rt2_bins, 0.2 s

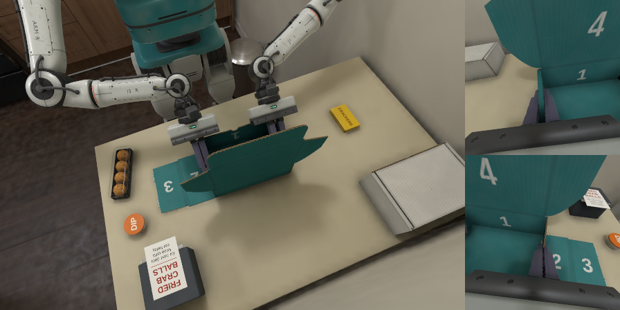R 533 -50 826, 71 -2 -70, -2 -100 0, 2. L 560 175 827, 82 -1 -58, -1 -100 0, 10. Camera 806 -36 1471, -43 10 -90, 33 94 -5

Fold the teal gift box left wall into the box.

0 127 128 130 128 128 128 195 127 129 130 128 131 128 255
